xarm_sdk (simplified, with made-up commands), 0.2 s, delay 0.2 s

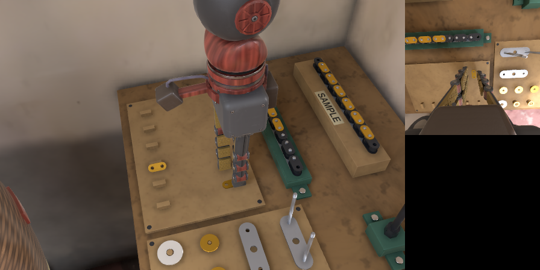R 479 -155 803, 0 0 -100, -44 -90 0, 23. Base. Camera 249 -407 1281, 37 53 -76, 78 -62 -6
arm.set_servo_cartesian([479.1, -154.7, 802.9, 179.9, -0.3, -25.9])
arm.set_gripper_position(147)
base.move(0.0, 0.0, 0.0)

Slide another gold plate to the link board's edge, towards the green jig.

arm.set_servo_cartesian([463.5, -135.2, 792.5, 180.0, -0.2, -23.7])
